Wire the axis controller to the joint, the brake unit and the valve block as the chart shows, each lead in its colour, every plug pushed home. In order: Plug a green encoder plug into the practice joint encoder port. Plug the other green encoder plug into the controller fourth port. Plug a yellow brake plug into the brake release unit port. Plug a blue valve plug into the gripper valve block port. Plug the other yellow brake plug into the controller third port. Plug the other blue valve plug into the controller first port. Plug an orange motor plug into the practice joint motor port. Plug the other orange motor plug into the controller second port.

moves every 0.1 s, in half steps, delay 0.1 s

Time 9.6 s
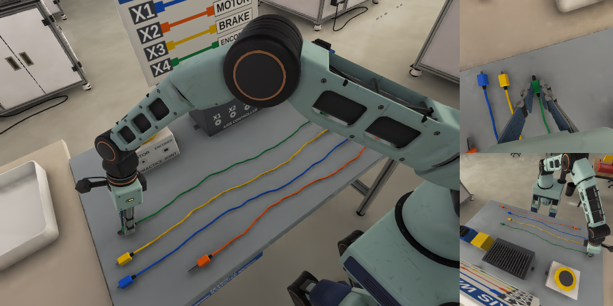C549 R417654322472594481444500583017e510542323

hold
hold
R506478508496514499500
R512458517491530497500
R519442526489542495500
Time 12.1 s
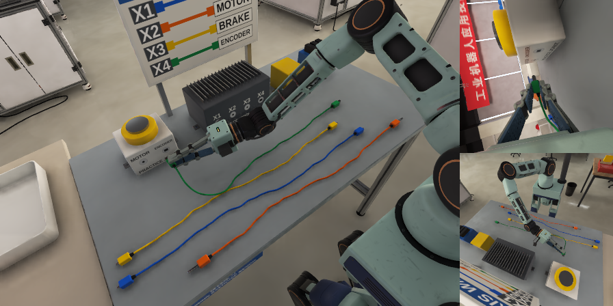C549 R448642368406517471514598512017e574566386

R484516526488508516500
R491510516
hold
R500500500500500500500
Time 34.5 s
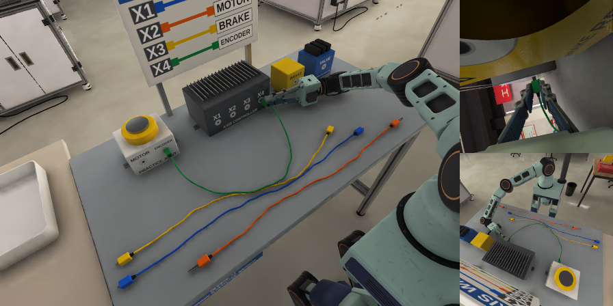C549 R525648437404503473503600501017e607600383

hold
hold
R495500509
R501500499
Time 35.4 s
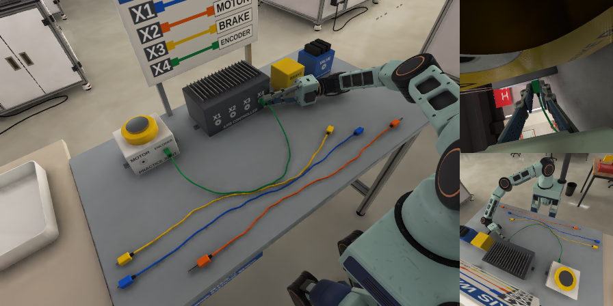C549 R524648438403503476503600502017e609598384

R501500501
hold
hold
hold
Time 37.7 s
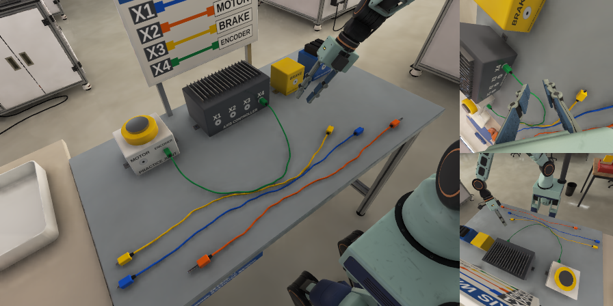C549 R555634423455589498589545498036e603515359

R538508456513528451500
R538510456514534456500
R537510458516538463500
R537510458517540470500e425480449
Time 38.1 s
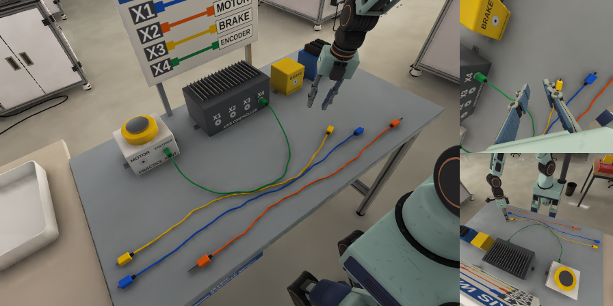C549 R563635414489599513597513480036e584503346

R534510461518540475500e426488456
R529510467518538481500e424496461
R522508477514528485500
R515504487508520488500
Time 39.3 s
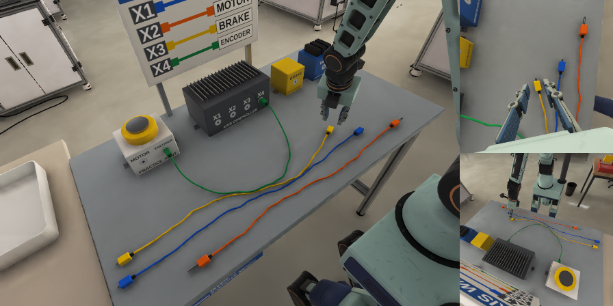C549 R572643403519594529584500445036e558503337

R500542497
R500534500
R500520500
hold
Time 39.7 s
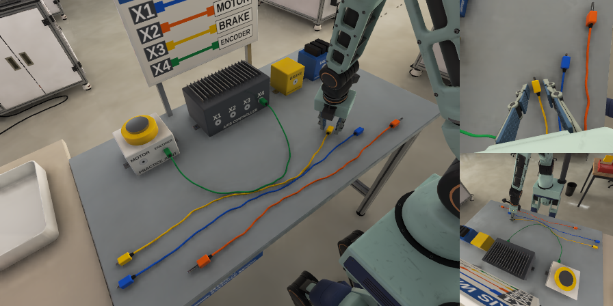C549 R572653403519594529584500445036e552510343

hold
hold
R500500500500500500464
hold
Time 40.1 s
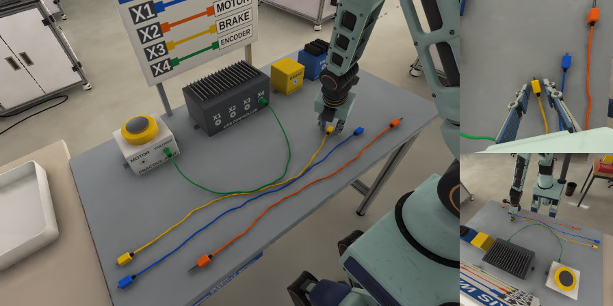C549 R572654403519594529584500445036e552510343

hold
hold
hold
hold
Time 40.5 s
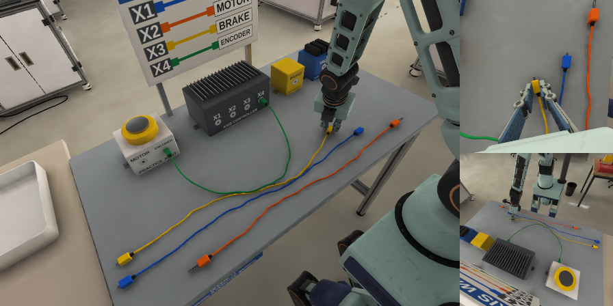C549 R572654403519594529584500445017e552510343

hold
hold
R498476511500490500500
R495454523500478500500
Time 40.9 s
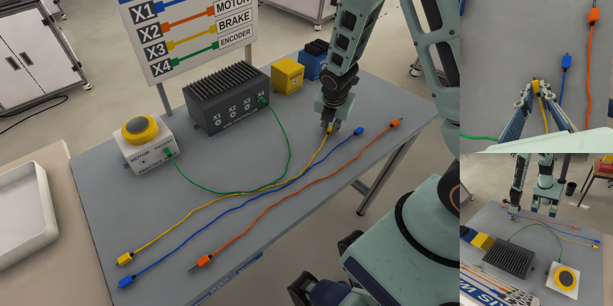C549 R572653403519594529584500446017e552510343

R491442538499466501500
R487444551499458501500
R485460566500450500500
R485480571501446501500
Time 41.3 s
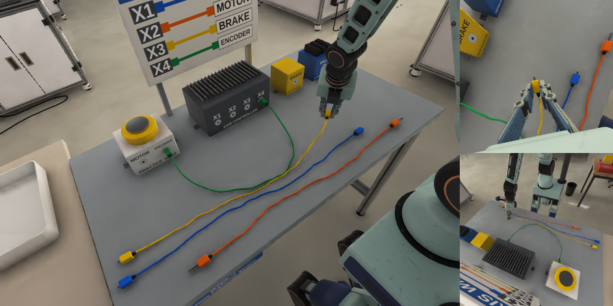C549 R570641413510594532596499471017e566503341

R484494576500446503500
R483500577500446503500
R484502576501444501500
R481502576501444501500
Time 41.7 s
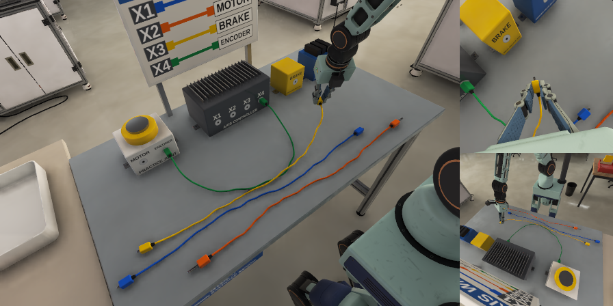C549 R567640429497594533599499511017e583506350

R481504570500452503500
R479508566501458501500
R476512557503466503500
R475514550501472501500
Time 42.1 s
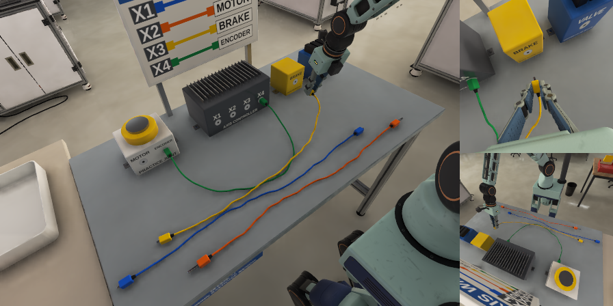C549 R563641444485594530590500544017e598516361

R476514540501480501500e521544533
R478512532501486501500
R489506517
R497502506500498500500
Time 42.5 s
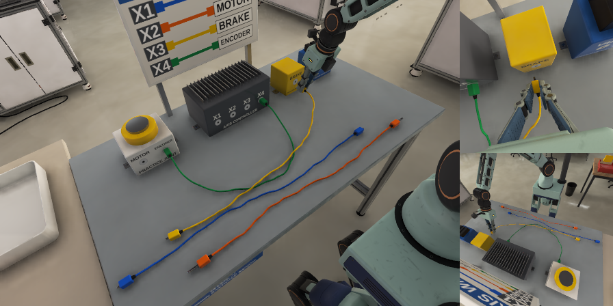C549 R558644452481594528583500556017e603525369

hold
hold
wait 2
R502498513
R502496527
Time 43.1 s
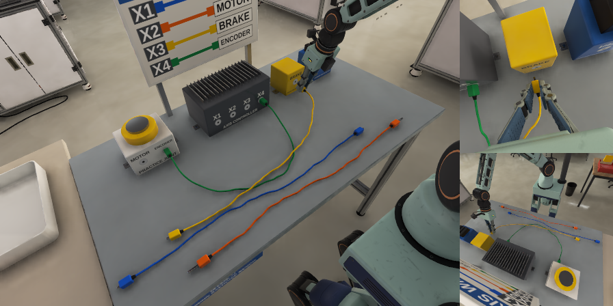C549 R558644452481594528583500556017e603526369

R500498530
R496498521
R491498516503500500500
R489500514
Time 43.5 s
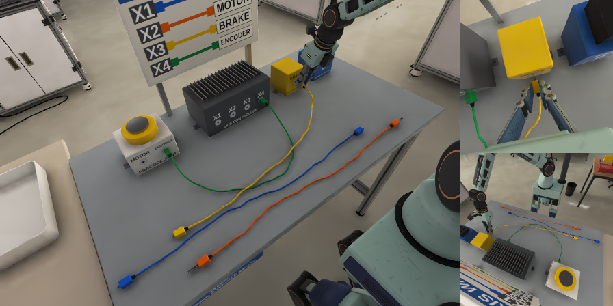C549 R558643457480594528583501556017e603530371

R488500516
R485500522
R481500526
R480502530
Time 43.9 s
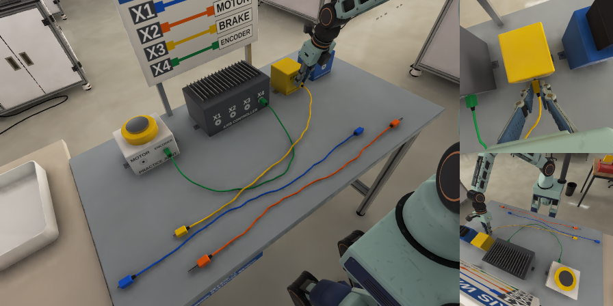C549 R557643459481594527583500556017e601531373

hold
hold
R493500510
R501498496
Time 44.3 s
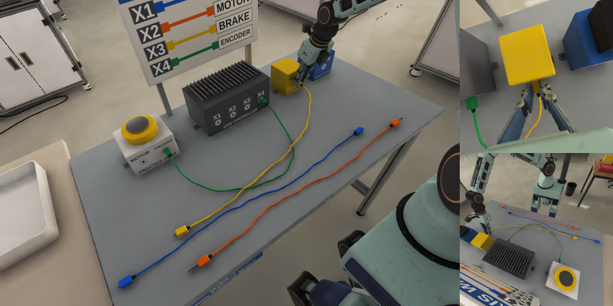C549 R556643460482595527583500556017e600533374

R503498494
hold
hold
R500498497500500500519
R499498499
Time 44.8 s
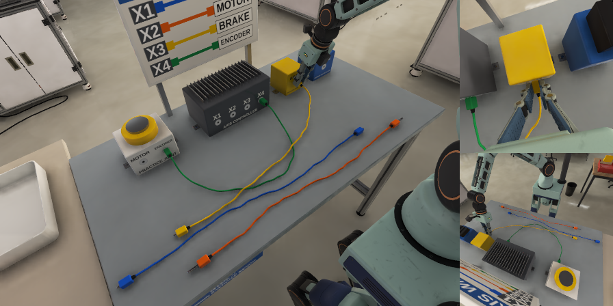C549 R556643460481594529583500556017e601531373

hold
hold
hold
hold
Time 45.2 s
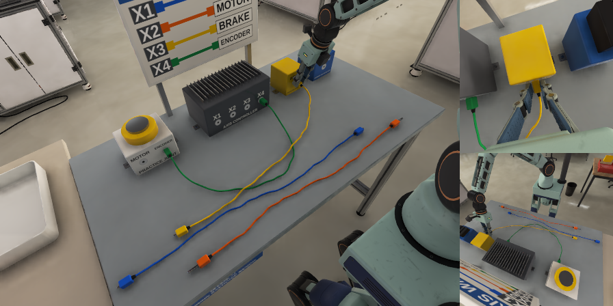C549 R556643460481594529583500556026e601530372

hold
hold
R509474487
R522450471500502500500
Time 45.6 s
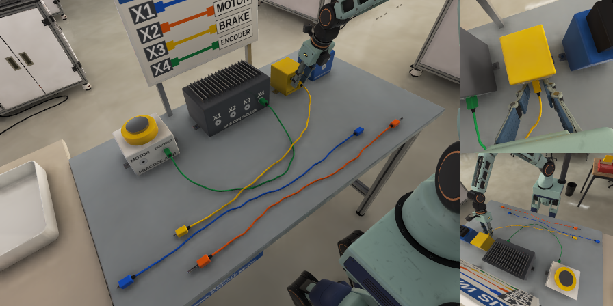C549 R556643460481594529583500556036e601530372

R534440452500512500500
R539452441497526500500
R543476434497542500500
R546500431499554499500
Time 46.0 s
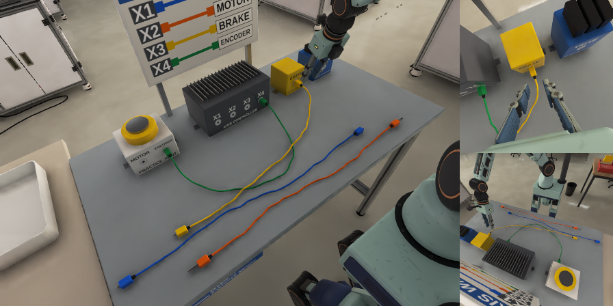C549 R564631449485594531590500544036e602518362

R547510426499560499500
R549508428499560499500
R549508428499560499500
R547510426499562499500
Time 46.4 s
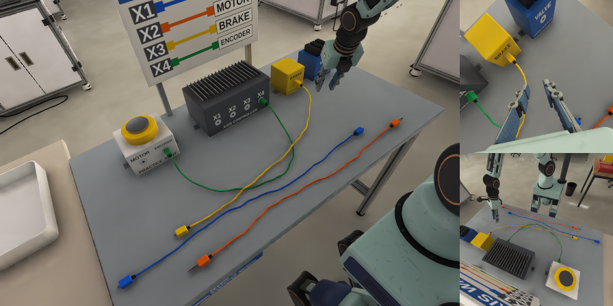C549 R574633433499594535600500502036e591506350

R547510426499562499500e448480465
R549510428499562499500
R550510426499562499500
R544508429499558499500
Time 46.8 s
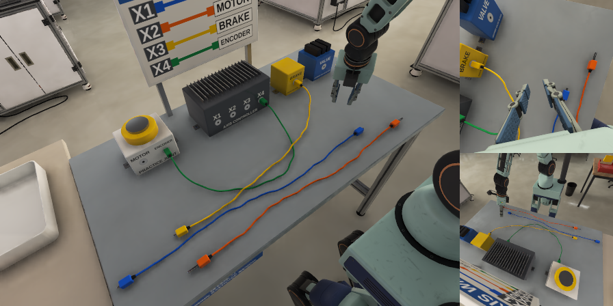C549 R584635417514594532590501457036e580501342

R542508432499556499500
R539508441499550499500
R530508454499538499500
R519504471499524499500
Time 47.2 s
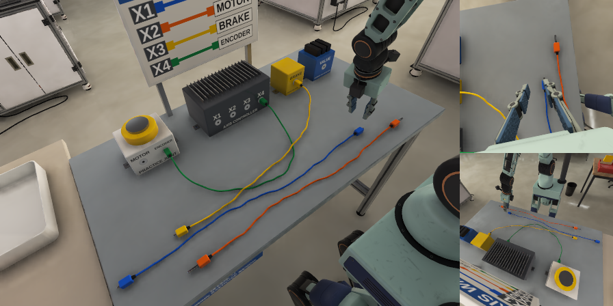C549 R593637403525594524567501425036e573499337

R511502486499514499500
R501502496499504499500
hold
hold
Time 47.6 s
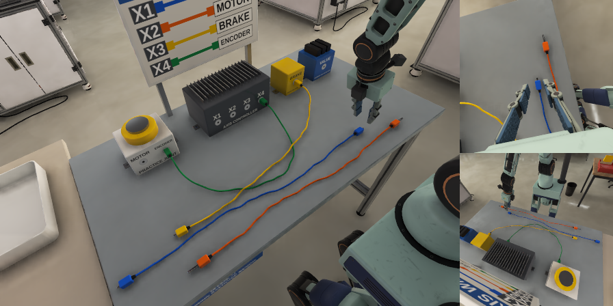C549 R595638400527594521560500420036e571499336

R501526501500504500500
R501554501500508500500
R500560500500508500500
R499550499500506500500
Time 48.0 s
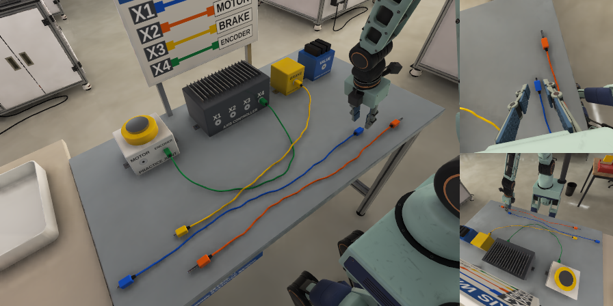C549 R595645401528594519557500418036e568503341

R500540497
R500534500
R500520500
hold
